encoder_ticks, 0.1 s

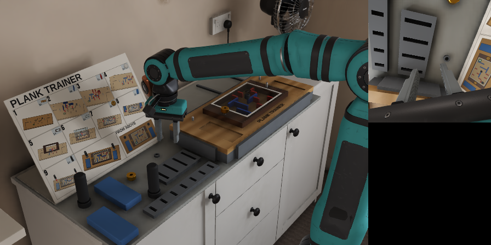R joints -32 -10 116 -1 73 73, 473 254 95, 1 -1 -100, 66 75 0, 40. Camera -563 661 792, 79 -35 -50, -42 -91 -3
1684,1937,3372,2040,2882,2882,40

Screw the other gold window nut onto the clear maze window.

1609,1965,3363,2046,2864,2848,40
